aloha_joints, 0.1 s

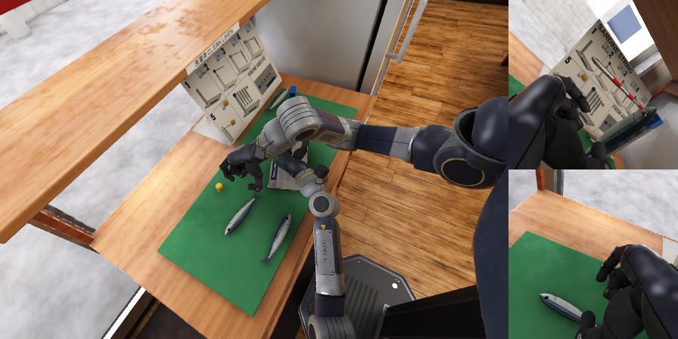R joints 15 64 -47 103 42 -100 64, 498 2 164, -5 38 -92, 100 2 -5, 25, tips 16 19 107, 16 75 108, 7 43 74, -10 40 66, -21 39 59. L joints -28 21 -31 91 -54 -31 148, 473 -224 146, 34 -94 5, -94 -34 -6, 26, tips 16 -19 106, 16 -75 108, 6 -43 74, -10 -40 66, -21 -39 59. Torso joints 465. Base. Camera 262 223 695, 36 -43 -83, -85 -51 -10
[-0.489, 0.365, -0.544, 1.594, -0.945, -0.544, 2.589, 0.27, 0.016, -0.019, 0.106, 0.016, -0.075, 0.108, 0.006, -0.043, 0.074, -0.010, -0.040, 0.066, -0.021, -0.039, 0.059, 0.267, 1.117, -0.827, 1.802, 0.736, -1.740, 1.110, 0.26, 0.016, 0.019, 0.107, 0.016, 0.075, 0.108, 0.007, 0.043, 0.074, -0.010, 0.040, 0.066, -0.021, 0.039, 0.059, 0.465, 0.000, 0.000, 0.000]

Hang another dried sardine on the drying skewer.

[-0.351, 0.186, -0.584, 1.742, -0.842, -0.448, 2.332, 0.27, 0.016, -0.018, 0.106, 0.016, -0.075, 0.108, 0.006, -0.043, 0.074, -0.010, -0.040, 0.066, -0.021, -0.039, 0.059, 0.210, 1.114, -0.983, 1.758, 0.591, -1.740, 1.124, 0.27, 0.017, 0.019, 0.107, 0.016, 0.075, 0.108, 0.007, 0.043, 0.074, -0.010, 0.040, 0.066, -0.021, 0.039, 0.059, 0.464, 0.000, 0.000, 0.000]
